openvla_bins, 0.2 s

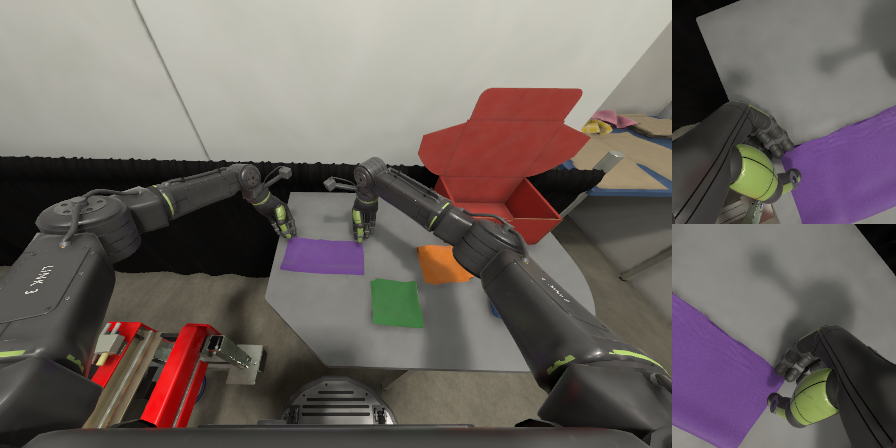R 71 42 697, 1 97 23, -1 -23 97, 21, tips 15 29 124, 21 65 125, 4 65 125, -13 65 121, -28 68 109. L -143 30 705, 36 91 19, -6 23 -97, 21, tips 15 -29 124, 21 -65 125, 4 -64 125, -13 -65 122, -27 -67 109. Base. Head 0 48. Camera 1359, 0 -67 -74

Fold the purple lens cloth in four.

129 118 133 140 126 125 59 128 128 128 128 128 128 128 128 128 128 129 128 128 128 128 123 119 132 139 127 132 57 128 128 128 128 128 128 128 127 128 128 128 128 128 128 128 128 128 128 128 128
